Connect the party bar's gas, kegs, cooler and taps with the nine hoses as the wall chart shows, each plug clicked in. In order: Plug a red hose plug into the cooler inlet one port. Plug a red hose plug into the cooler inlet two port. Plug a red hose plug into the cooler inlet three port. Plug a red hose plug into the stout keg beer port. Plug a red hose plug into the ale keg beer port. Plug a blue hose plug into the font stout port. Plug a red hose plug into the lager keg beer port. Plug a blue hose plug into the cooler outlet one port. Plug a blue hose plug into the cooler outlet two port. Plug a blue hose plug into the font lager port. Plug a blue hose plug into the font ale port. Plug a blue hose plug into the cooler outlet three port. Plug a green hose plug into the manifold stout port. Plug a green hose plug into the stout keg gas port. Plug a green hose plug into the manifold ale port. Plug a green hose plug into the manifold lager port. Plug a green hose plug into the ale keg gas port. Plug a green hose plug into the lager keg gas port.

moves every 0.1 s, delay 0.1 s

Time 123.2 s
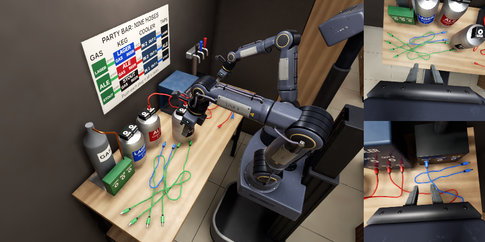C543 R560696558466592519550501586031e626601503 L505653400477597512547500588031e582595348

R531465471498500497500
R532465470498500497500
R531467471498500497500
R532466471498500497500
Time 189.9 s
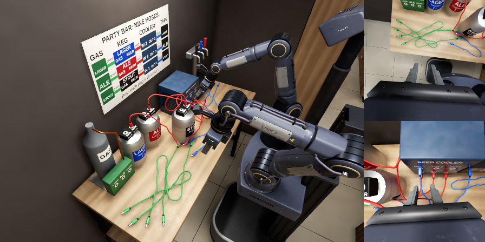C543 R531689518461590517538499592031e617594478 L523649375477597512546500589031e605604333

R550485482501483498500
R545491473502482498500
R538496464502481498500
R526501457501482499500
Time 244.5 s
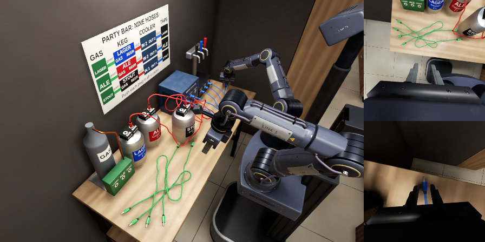C543 R589738614509591541598500478031e627642540 L523649376477597512546500589031e605604333

R501505499
R500505499
hold
R500500499
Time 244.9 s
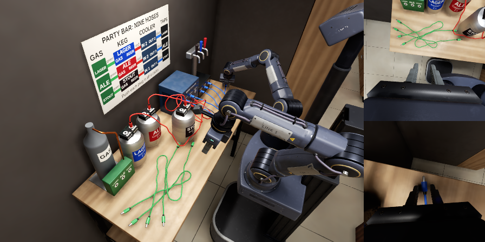C543 R589740614509591541598500478031e627643541 L523649376477597512546500589031e605604333

R501499499500500500469
hold
hold
hold
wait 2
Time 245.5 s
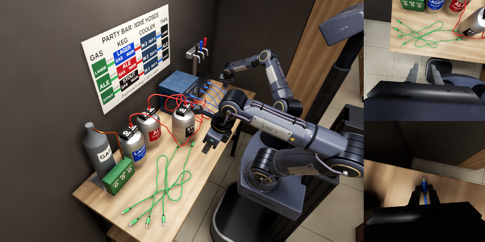C543 R589740614509591541598500478014e626644541 L523649376477597512546500589031e605604333

hold
hold
R501489499
R500479499
R499469498501498500500
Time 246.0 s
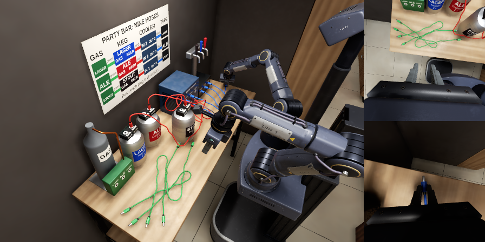C543 R589738614509591541598500478014e627641540 L523649376477597512546500589031e605604333

R498465496500495500500
R493460488500490500500e514476489
R487458480500485500500
R482463472500483500500
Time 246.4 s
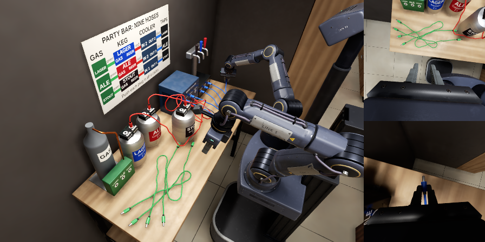C543 R587725612506590542599500486014e631634536 L523649376477597512546500589031e605604333

R479469466499482501500
R476476461499482501500
R475480458499482500500
R474484456500481500500e507484486
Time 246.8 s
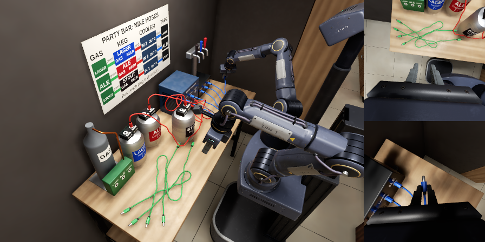C543 R578711598494591542599501512014e635622529 L523649376477597512546500589031e605604333

R473488454500481500500
R473492453499482500500
R472494453499482500500
R473497453500482500500
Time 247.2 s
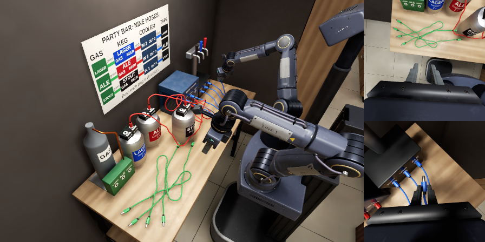C543 R565706576482591538591501542014e637614522 L523649376477597512546500589031e605604333

R473498452500482501500e498495495
R473500453500482500500e496498499
R473502455500482500500
R472504457500482500500
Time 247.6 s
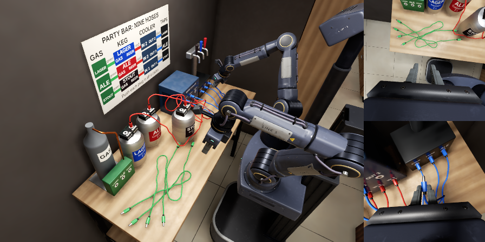C543 R553706556472590533576500565014e634613520 L523649376477597512546500589031e605604333

R472505461500483501500
R472505471500483501500
R475504483500485500500
R480502495500491500500
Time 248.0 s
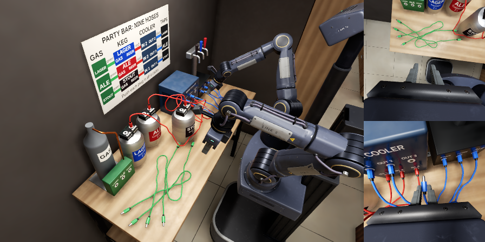C543 R542708543465590526559500581014e630614522 L523649375477597512546500589031e605604333

R485500503
R492499504500499501500
hold
R501499500500500500500
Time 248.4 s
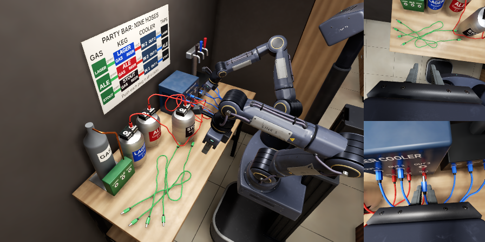C543 R535708542462590522552500586014e626618525 L523649376477597512546500589031e605604333

hold
R501499500
hold
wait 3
R499499500
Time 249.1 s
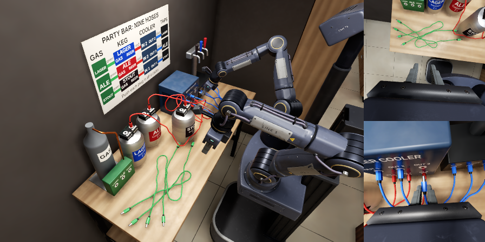C543 R536708543463590522552500585014e626618525 L523649376477597512546500589031e605604333

R497499501e499505504
R496500502
R496500503
R496499503
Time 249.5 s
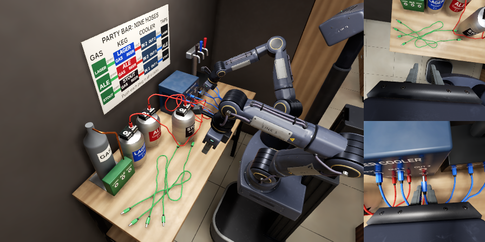C543 R534708544463590522552500585014e626620526 L523649376477597512546500589031e605604333

R496499502
R496499502
R496499502
R496499502
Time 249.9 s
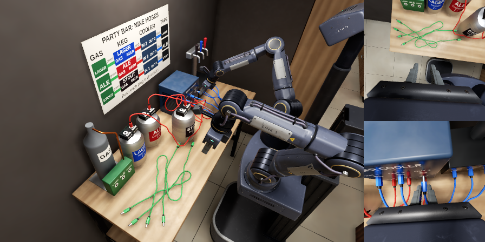C543 R532708545463590522552500585014e624621527 L523649376477597512546500589031e605604333

R496499502
R495499503
R495499503
R496499502
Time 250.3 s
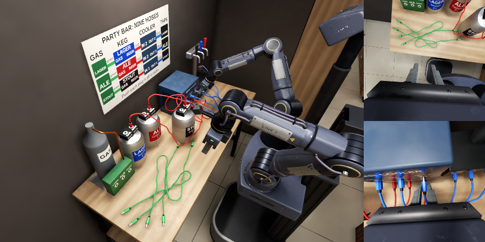C543 R530708546463590522552500585014e623622527 L523649376477597512546500589031e605604333

R496499502
R495499503
R494500504
R494500504
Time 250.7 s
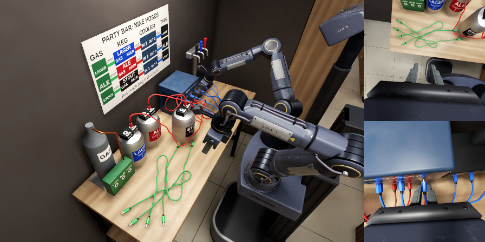C543 R528708547463590522552500585014e621623528 L523649376477597512546500589031e605604333

R493500504
R492500505
R492500505
hold
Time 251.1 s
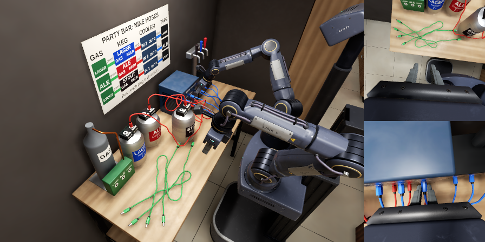C543 R527708548464591522552500585014e620624529 L523649375477597512546500589031e605604333

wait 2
R497500502
R500500500
R502500499
R502500498
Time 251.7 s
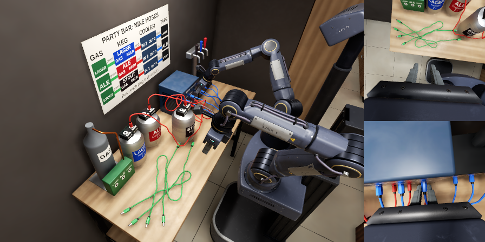C543 R527709548464590522552500585014e620624528 L523649375477597512546500589031e605604333

R502500498
hold
hold
R502500498500500500517
hold
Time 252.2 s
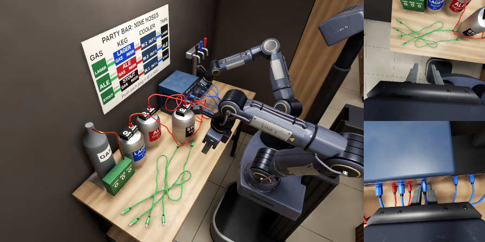C543 R527709548463590523552500585014e620624528 L523649376477597512546500589031e605604333

hold
hold
hold
hold
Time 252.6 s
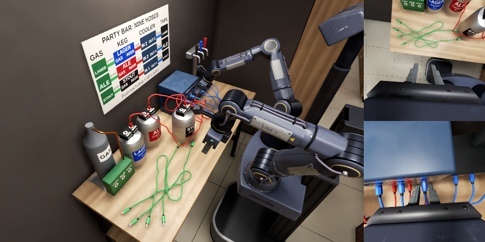C543 R527709547463590523552500585031e620623528 L523649376477597512546500589031e605604333

hold
hold
R505490497 L500499501501504501500
R508481495 L497500505502507501500
R511474493 L492504512502511501500
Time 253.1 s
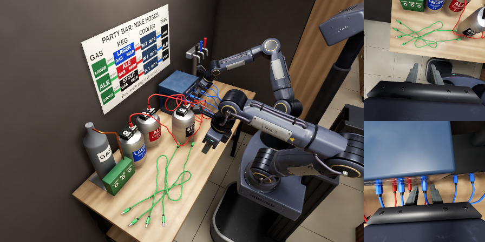C543 R529706547463590523552500585031e623621527 L522649376477596514550499587031e604604332

R514473492500500499500e517487491 L487511520503515500500
R523470489500501497500 L482518528504517499500
R532470486500501495500 L480523533504517498500
R539471484500502493500 L479526535504518498500
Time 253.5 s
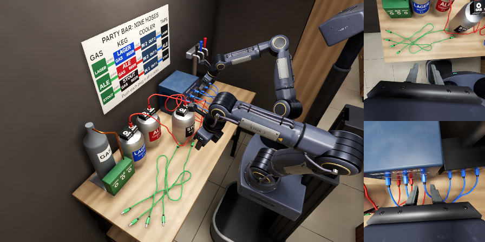C543 R536694543465591523553498585031e631613520 L516655386482596523567495574031e593601336

R544473483500502492500 L479528537504518498500
R545475484500502491500 L480529537504518499500
R546474484500502491500 L481531538504518499500
R546473484500502492500 L482532538505518500500
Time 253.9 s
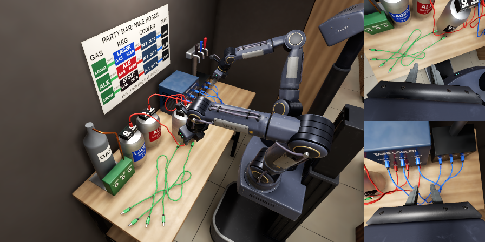C543 R555683536477594525555492583031e643602506 L506668402493595531584489552031e575596348

R546473485499502493500 L484532537505518501500
R546473486499502494500 L486534536505518502500
R545473486498503496500 L487535536505518503500
R544473486497503498500 L489535535506517503500
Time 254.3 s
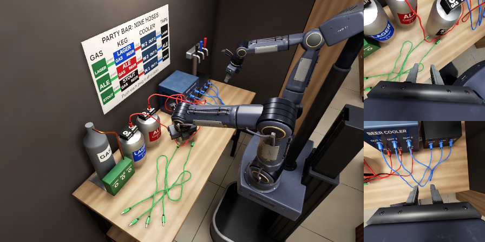C543 R572673531485596525556487582031e651596489 L500680417501593538594487530031e562595359

R544471486497504499500e511493436 L490535534507517504500
R544471486497505502500 L492537533508517504500
R543471485496505504500 L494538533508517504500
R538473485495505505500 L495539531508516504500
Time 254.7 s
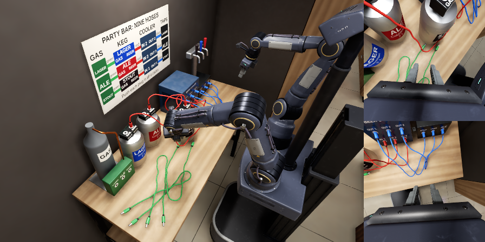C543 R590661525487597522560490579031e656593461 L495696431507589545599490504031e546600370

R533475487496505505500 L497539529509516504500
R525480490497504504500 L499540527510516503500
R517485492498503502500 L500540525510516502500
R509493496 L501536519508515501500
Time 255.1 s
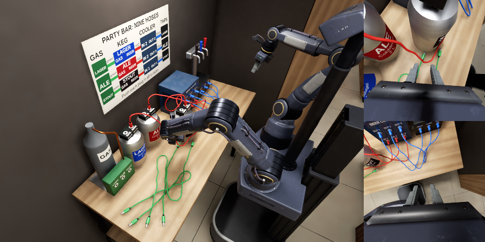C543 R603651519481597518566499575031e661596446 L494713444515584553598496479031e529612376

L502531512506513501500
L503525506504509501500
L502518501
L501510499
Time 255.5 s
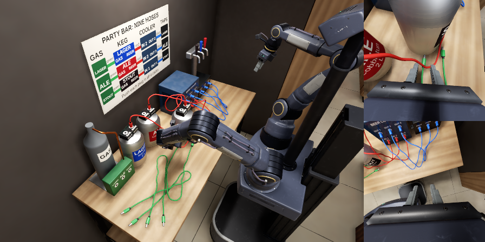C543 R605649518481597517567500574031e662596445 L494727450524579557592500461031e518625378

R501499499 L501503500
hold
hold
hold
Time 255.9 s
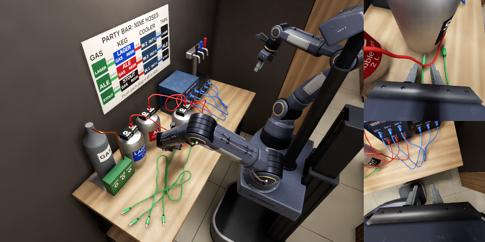C543 R605649518481597517567500574031e662596445 L494730450524579557592500461031e516627378

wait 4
R502500500
hold
hold
R501500500
hold
L501501499
L499508498
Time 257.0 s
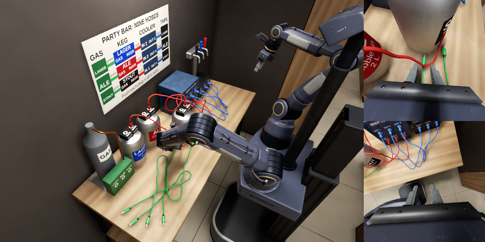C543 R606649519481597517567500574031e662596445 L494730450524579557592500461031e516627378

L498515496
L498514497
L500509499
L501506501
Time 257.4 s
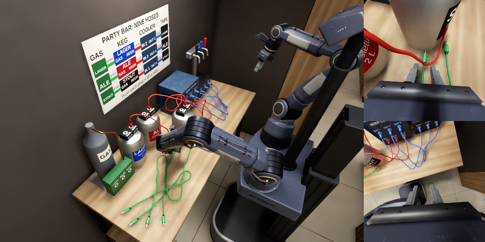C543 R605649519481597517567500574031e662596445 L493735449524579557592500461031e514630378

L501506501
L501506501
L501506500
L502505501
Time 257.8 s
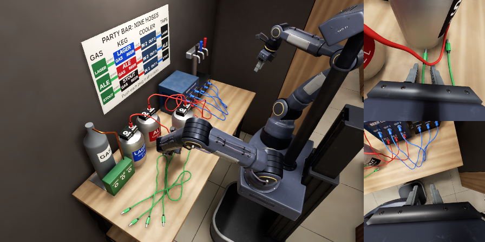C543 R606649519481597517567500574031e662596445 L493738450524579557592500460031e513632379

L502504502
L503502504e500501507
L503500505
L504499506500501500500
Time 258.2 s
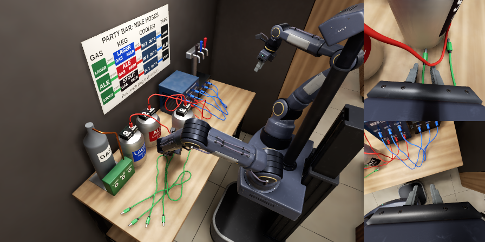C543 R606649519481597517567500574031e662596445 L494740451524579557592500461031e512633381

L503499506
L503499506500500500500
L504499506
L504499506
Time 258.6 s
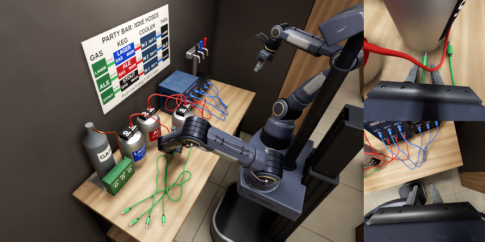C543 R606649519481597517567500574031e662596445 L495740454525579557592500460031e513633382

L503499506
L502499504
hold
hold
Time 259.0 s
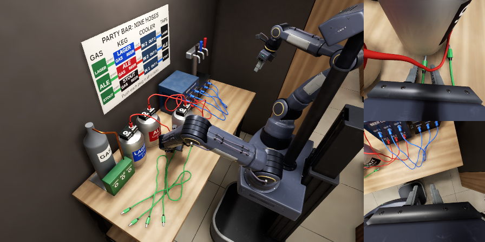C543 R606649519481597517567500574031e662596445 L496740456525579557592500460031e513634383

L501500499500500500469
hold
hold
hold
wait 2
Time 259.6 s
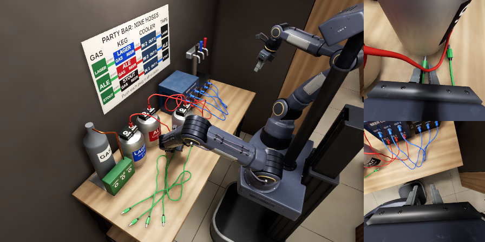C543 R606649519481597517567500574031e662596445 L496740456525579557592500460015e513634383

L501499500
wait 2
L497498491
L493496481
L489494473500499500500
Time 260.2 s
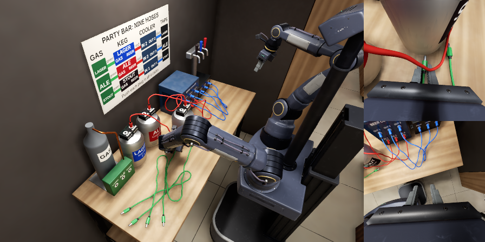C543 R606649519481597517567500574031e662596445 L495740453525579556592500460014e513633382

L488490471500496500500
L488479469499491501500
L489467470499486503500
L490458471498484504500
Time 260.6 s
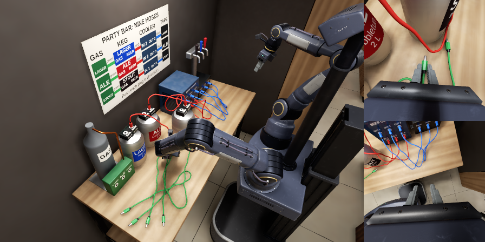C543 R605649519481597517567500574031e662596445 L489731439516580559596502472014e518625371

L490455473498483503500
L488453475498482503500
L487457478497483504500
L485459479497482504500
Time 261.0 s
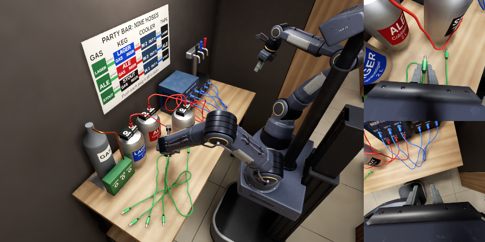C543 R605649518481597517567500574031e662596445 L484712428496582557600506498014e534609364

L484465481497482503500
L482471481497482502500
L481477482498482501500
L480484483499481501500
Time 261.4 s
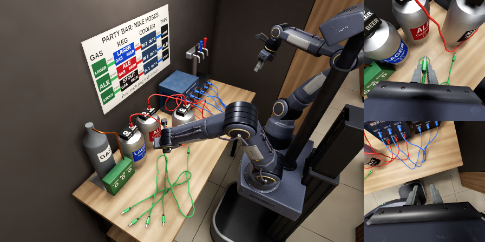C543 R606649519481597517567500574031e662596445 L476699420479584551596510524014e544602363

L479490483499481501500
L479498483500481500500
L478504482500481500500e496500510
L478513482501482500500
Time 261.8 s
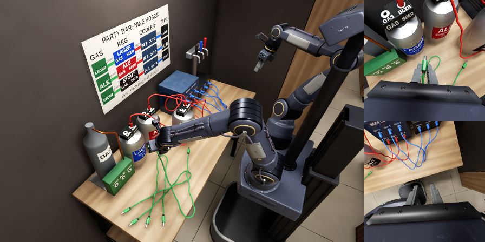C543 R606649519481597517567500574031e662596445 L468697414467584544587510547014e546601364

L479520482503482499500
L480527480504481499500
L481532479504481499500
L483537478504483500500
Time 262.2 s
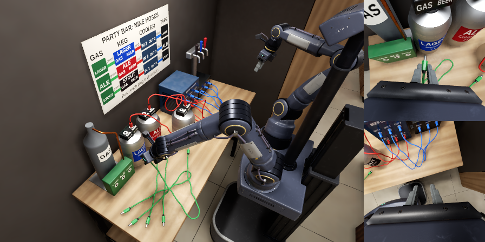C543 R605649518481597517567500574031e662596445 L458707406457583537571506570014e539604367

L484541477505483500500
L488537480504485500500
L490530485503488501500
L490517495502494501500
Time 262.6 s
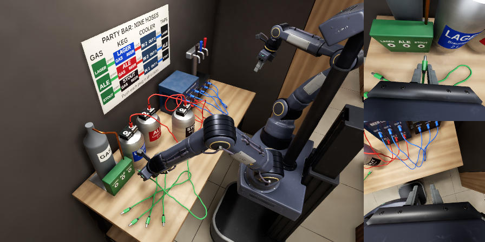C543 R605649518481597517567500574031e662596445 L452724397450581530553501585014e528614362

L489507502
L494501504
hold
L501498500
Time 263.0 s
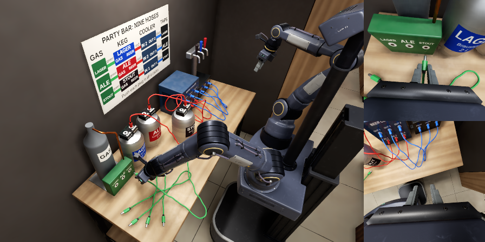C543 R605649519481597517567500574031e662596445 L448727397448580530550500587014e524619361

hold
hold
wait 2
L500499501
L498499502
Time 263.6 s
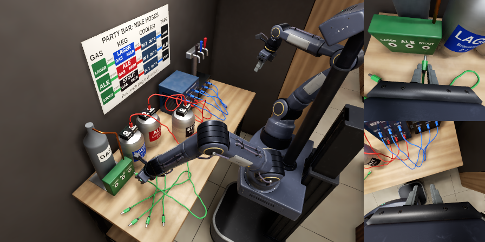C543 R605649518481597517567500574031e662596445 L448727397448580530550500586014e524619361

L497499503501500501500
L496499503
L496499503
L496499504500500501500
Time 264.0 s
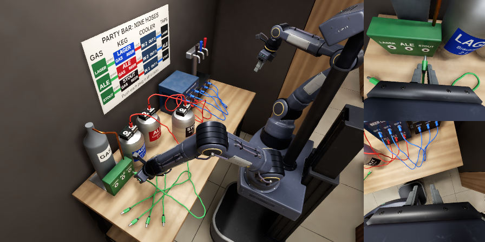C543 R605649518481597517567500574031e662596445 L446727398448579531550500586014e523620361

L496499504
L496499503
L496499503
L496498503
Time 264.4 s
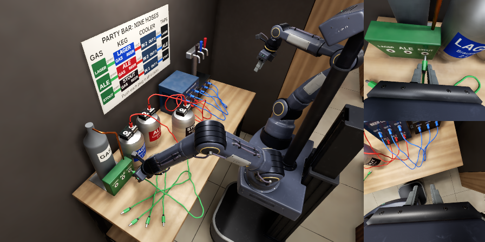C543 R605649518481597517567500574031e662596445 L444727400447579531550500586014e522621363

L496498502
L496499502
L496499503
L496499504
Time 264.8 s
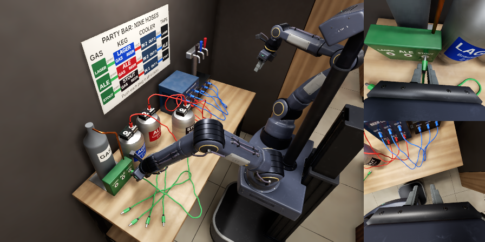C543 R606649518481597517567500574031e662596445 L442727401447579530550500587014e521621365

L496500504
L495500505
L495500505
L494500505
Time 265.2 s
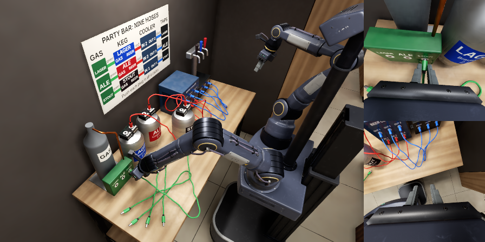C543 R606649518481597517567500574031e662596445 L440727402447579530550500587014e520622368

L493500506
L492500506
L493500506
hold
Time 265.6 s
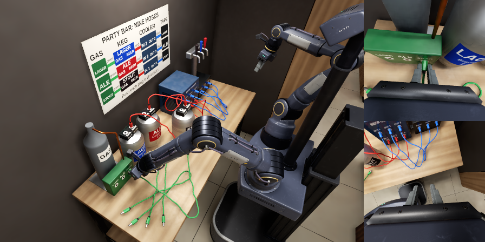C543 R606649518481597517567500574031e662596445 L439727402448580530550500587014e520622369

hold
L498500503
L501500501
L502500500
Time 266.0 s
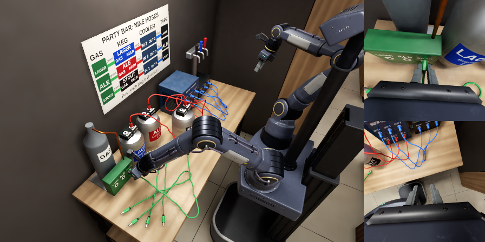C543 R606649518481597517567500574031e662596445 L439727402447579530550500587014e520622369

L503500500501500501500
L503500500
hold
hold
